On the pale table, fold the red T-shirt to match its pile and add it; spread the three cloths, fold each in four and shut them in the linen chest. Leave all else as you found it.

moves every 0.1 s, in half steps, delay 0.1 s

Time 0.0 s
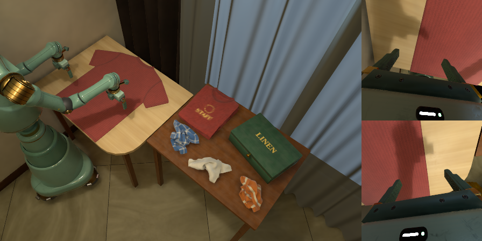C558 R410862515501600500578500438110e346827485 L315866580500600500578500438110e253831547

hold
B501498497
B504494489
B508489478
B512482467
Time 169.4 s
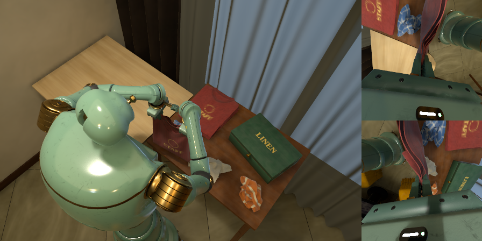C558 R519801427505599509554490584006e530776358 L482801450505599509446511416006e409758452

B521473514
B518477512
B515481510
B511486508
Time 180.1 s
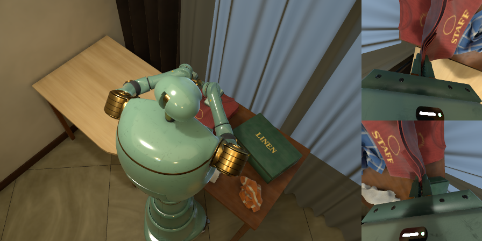C558 R556835495524593528560463571006e558796409 L523835524525593528440537430006e442786481

Re517530513 Le497530512
Re517530513 Le499530512
Re517530513 Le499530512
Re519528515 Le499530514
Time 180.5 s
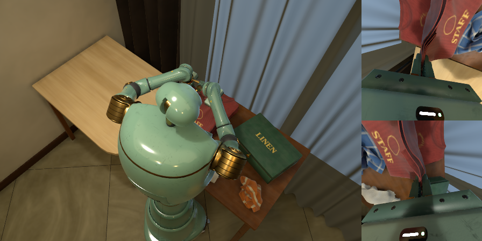C558 R556835495524593528560463571006e561802412 L523835524525593528440537430006e442792483

Re521526515 Le499528514
Re521524515 Le501528514
Re521524517 Le501528514
R500500500e519522517 Le501524514
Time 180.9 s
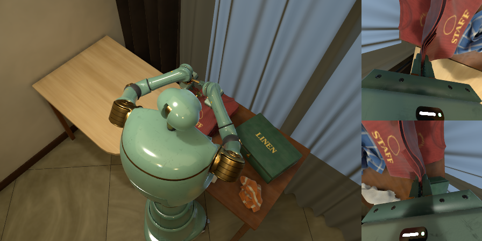C558 R556835495524593528560463571006e567810416 L523835524525593528440538430006e442800487

Re517516513 L500500500e501520512
Re513512511 Le502516508
Re510510510 Le500514506
hold
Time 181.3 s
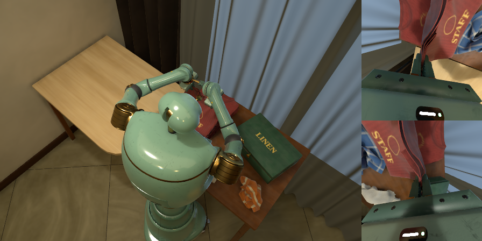C558 R556835495524593528560463571006e570813419 L523835524525593528440537430006e442804489

Re506506506 L500500500e500508504
R500500500 Le500508504
L500502498
hold
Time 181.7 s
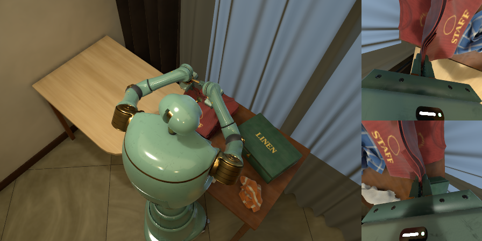C558 R556836495524593528560463571006e571814420 L523835524524593528439537430006e442805490

hold
hold
hold
hold
R498500496 L498500496 B501500500
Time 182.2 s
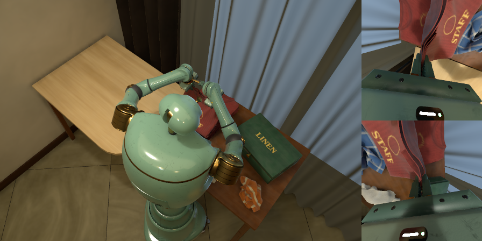C558 R556836495524593528560463571006e571814419 L523835524524593528439537430006e442805490

R494500490 L496500490 B504500500
R491500486 L493500486 B507500500
R491500482 L491500484 B510500500
R489500478 L489500480 B512500500
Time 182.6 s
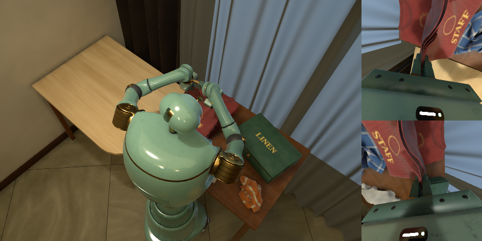C558 R556836495524593528560463571006e573814421 L523836524524593528440537430006e442805492

R489498476 L487498477 B514500500
R489498478 L487500477 B513500500
R489500480 L487500479 B512500500
R489500482 L489500480 B510500500
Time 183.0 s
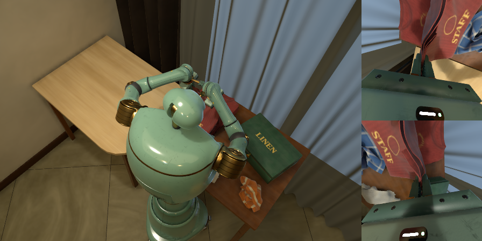C558 R556836495524593528560463571006e577815423 L523836524524593528440537430006e441806495

R491498486 L493498486 B508500500
R496498492
hold
L498498496
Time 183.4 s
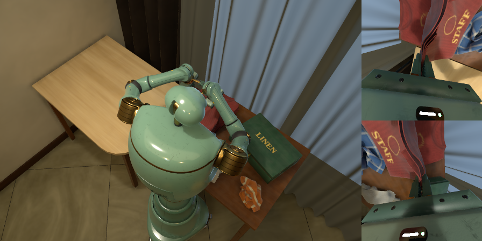C558 R556836495524593528560463571006e579815425 L523836524524593528439537430006e441806498

hold
hold
hold
R504504504 L504504504
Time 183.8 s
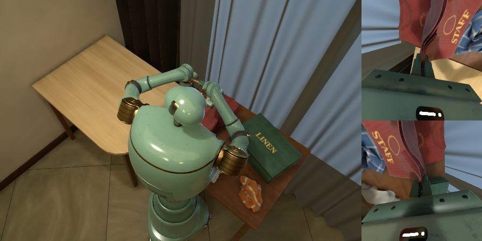C558 R556836495524593528560463571006e579815425 L523836524524593528439537430006e441806498

R508512510502500498500 L508510510502500498500
R515520515504500498500 L515520515504500496500
R519526521506500496500 L517526521506500496500
R521528525506500496500 L519530523506500496500
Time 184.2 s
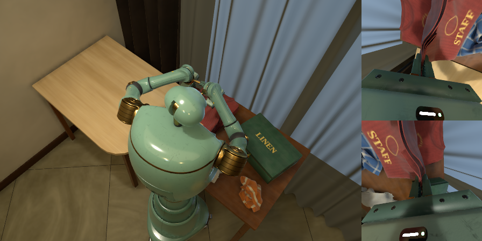C558 R559840499526592529560461570006e576819424 L526840527526592530440540430006e443808497

R519530525506500496500 L521530525506500496500
R519530523508500496500 L521528525506500496500
R521528525508500494500e484512491 L521530523506500496500
R521528525508500494500e488508495 L521530523506500496500
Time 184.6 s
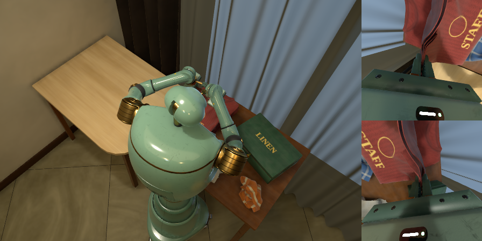C558 R563846503528590532559457569006e571821422 L530846532528590533441543432006e445810495

R521530525506500496500 L521530523506500496500
R519530523506500498500 L519530523506500496500
R519530523506500496500 L519530523504500496500
R521530523506500496500 L521530523504500496500
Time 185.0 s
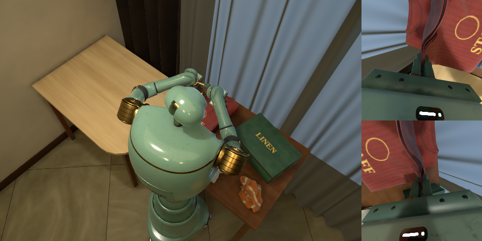C558 R568852509530588536558453567006e568823422 L534852538531588536442547433006e449812494

R521530523 L521530523504500496500
R519530523504500498500 L521530523504500496500
R519530523506500496500 L519530523506500496500
R519530523506500496500 L519530523
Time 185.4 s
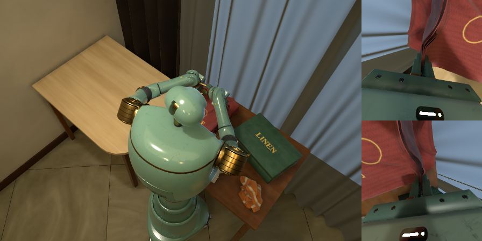C558 R572859514532587538557450566006e565823422 L539859543533587538444550434006e454813493

R519530521504500496500e498494508 L519530521504500498500
R517524517e502492508 L517522517504500498500
R513514511504500498500 L513514511
R504504506 L504506506502500498500
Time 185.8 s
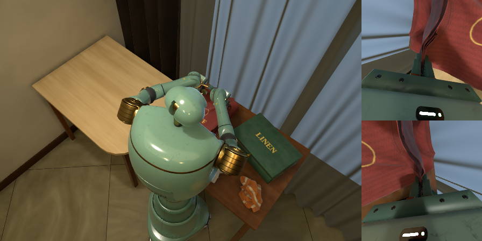C558 R576865519534585539556448565006e564821425 L543865547534585540444552435006e459813492

R500502500
hold
hold
hold
hold
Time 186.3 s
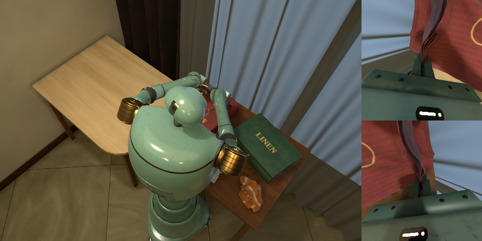C558 R576866519535585540555447564006e564821425 L543866548534585540445553436006e460813492

hold
R502498500
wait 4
R500496500
Re504510502 L502496498e498510502
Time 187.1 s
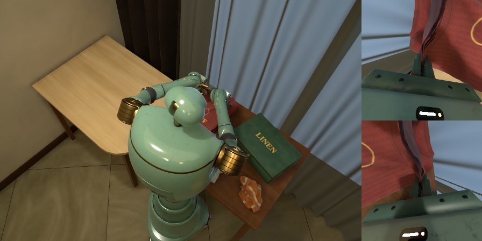C558 R577866519535585540555447564006e564821425 L543866548534585540445553435006e460813492

Re508520502 Le496518506
Re510526502 L500498500e494524508
R500496500e510528504 Le492524510
Re512532505 Le493528512
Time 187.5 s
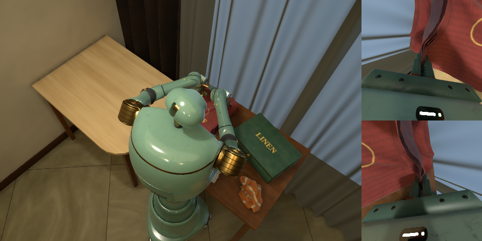C558 R576865519535585540555447564006e566826425 L543866548534585540445553436006e459818494

Re514534507 Le495532512
Re514536509 Le495534514
Re515536511 Le495534514
R500498500e517536511 Le497534514
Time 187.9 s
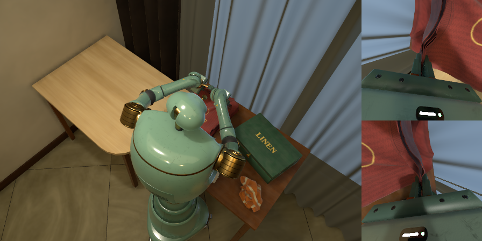C558 R576865519535585540555447564006e568832426 L543865548534585540445553436006e458823496

Re517532513 Le499532516
Re517534513 Le499532516
Re517530515 Le499532516
R500500500e517526513 Le501528512
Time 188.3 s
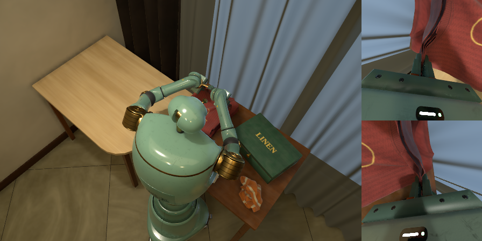C558 R576865519535585540555447564006e573841430 L543866548534585540445553436006e458832500

R500500500500500500500e513520511 L500500500e500522510
Re510516510 Le500518508
hold
R500500500e504508504 L500500500e500508504
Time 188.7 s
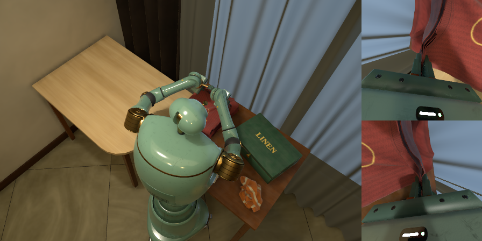C558 R577865519534585540555447564006e575845432 L543866548534585540445553436006e458836502

hold
hold
hold
R500500498 L500500498
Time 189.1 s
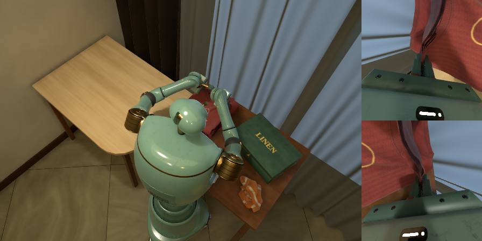C558 R576865519534585540555447564006e575845432 L543866548534585540445553436006e458836502

hold
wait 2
R502504502 L502504502
R504510506 L506510506502500498500
R509518512502500498500 L511516512
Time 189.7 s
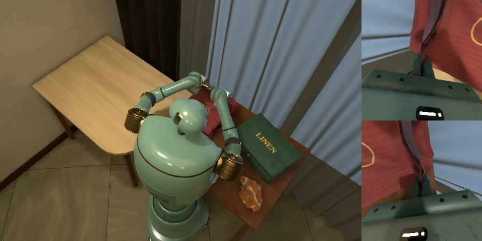C558 R577866520534585540555447564006e575845432 L543866548534585540445553436006e458837502

R513522515 L513520515502500498500
R515524517504500498500 L513522517
R515522517504500498500 L513522517504500498500
R515522517504500498500 L515522517
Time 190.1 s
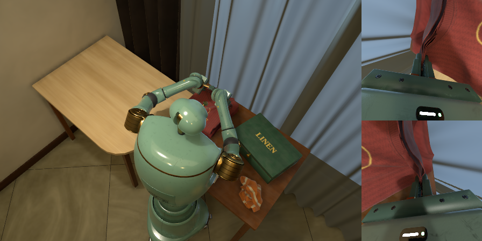C558 R579871523535584541555446564006e573846432 L546871551535584541445554436006e460837501

R515522519504500498500 L515522517504500498500
R515522519504500498500 L515522519
R513520517504500496500 L515520519502500498500
R515520517 L515520517502500496500
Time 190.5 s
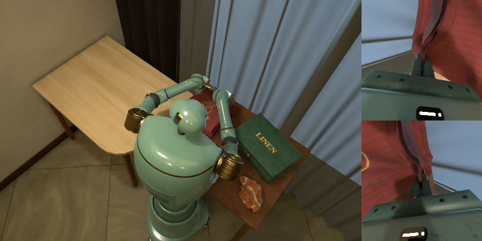C558 R583876527536583543554444563006e570845433 L549876556536583543446556437006e465837500

R515520519504500498500 L515520517504500496500
R515520521504498498500e500490508 L515520519
R517520519504500498500 L517518519504500498500
R519520519504500496500 L519518519504500496500
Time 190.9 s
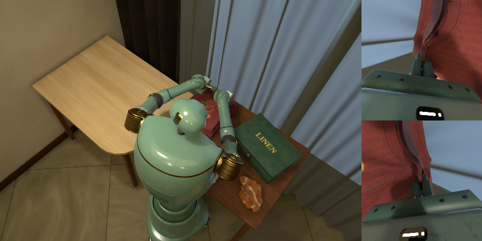C558 R586880531537582544553442562006e569844435 L552880560538582544447558438006e469836500

R517518519504500496500 L517518519504500496500
R517518519504500498500 L517516521504500498500
R517518519504500498500 L519516521504500498500
R515514515 L515514515
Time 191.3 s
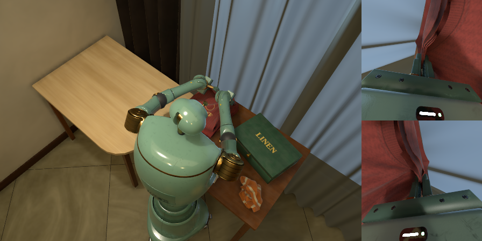C558 R590885536539580546552440561006e568839439 L557885565539580546448560439006e477834499

R511510512502500498500 L509508512504500498500
L504504506
R502504502
hold
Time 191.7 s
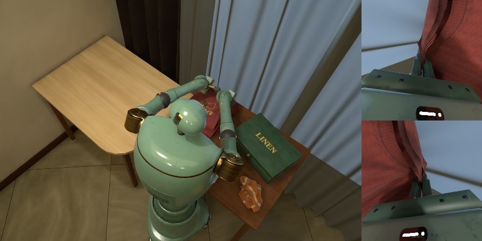C558 R592886538540579547551439560006e568838440 L559886567540579547449562440006e479833498

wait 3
R500502502 L500500502
R502500502500500500507 L502496504498498500507
R502496504502500498500 L504494506500498500500
R504494504504500498509 L504492504502500498509
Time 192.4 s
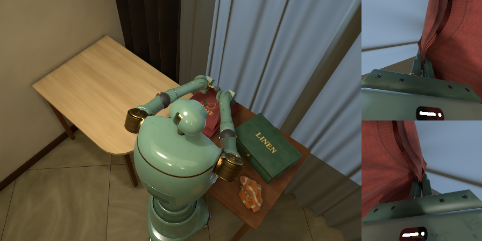C558 R592886539540579547551438560013e568837441 L559886567540579547449562440013e480832499

R502490504504500498500 L502490504504500498500
R504492504504500496500 L504492506504500498500
R508494510506500494500 L510494510506500494500
R513498515508500492500 L513496515510500492500
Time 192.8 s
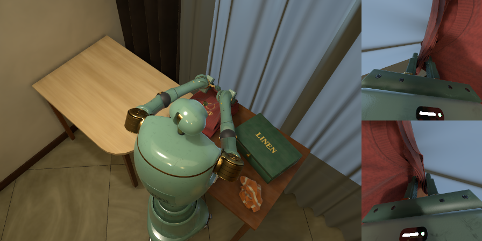C558 R593885540542576549550435558022e568837441 L560885569541577549450564441022e480832499

R517498519512500491500 L515498519512500491500
R519498523512500491500 L519498523512500491500
R523500527512500489500 L525500525512500489500
R523500527514500489500 L523502525512500489503
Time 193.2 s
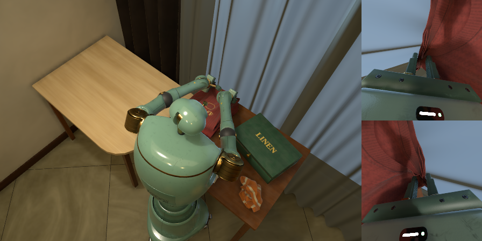C558 R597885544546571554546429554022e567835443 L563884573546571554454571446022e483831498

R517498521512500489500 L517500521512500489500
R511496514510500492500 L511496514510500492500
R502484506 L504482506
R500472498500500500500 L500472498500500502500
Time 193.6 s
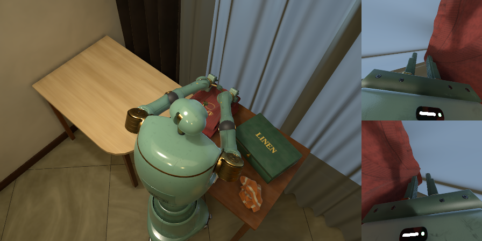C558 R601884549551562560540421547022e566827447 L567884577551563559460578452025e490827496

R498460492496500502503 L496460494
R494452490496500504500e517526481 L494452492496500502500
R489452484492500506500e519518485 L485452487492500506500
R483452479488500511500 L481452479488500511500
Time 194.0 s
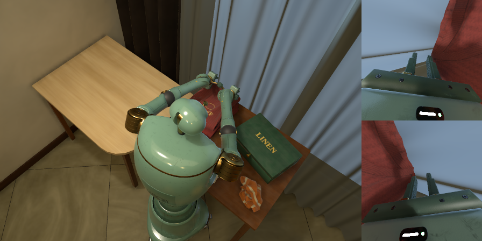C558 R600875547550564558542423549025e569834443 L566875576549565558458576450025e482829500

R475454471487500513500 L475452471485500513500
R470452463485500513500 L470452463485500513500
R472460465486500511500 L472460465488500511500
R477472475490500506500 L481474475490500506500
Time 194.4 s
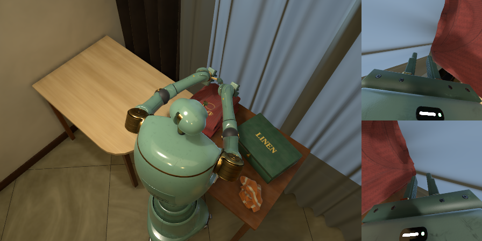C558 R595867542544573552547432555025e571836441 L561866570544573552453568444025e477829502

R487486489 L489486488
R498496496
R500500498
hold
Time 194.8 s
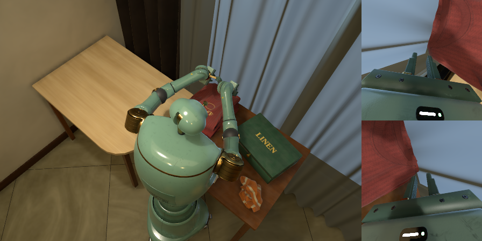C558 R592863538542576549549435558025e572836441 L559863567542577549451564441025e474829503

hold
hold
R500494500e492496500 L500494498
R500480500e464488500 L500482498e502482498
R498466498e442472501 L500466498e504466492
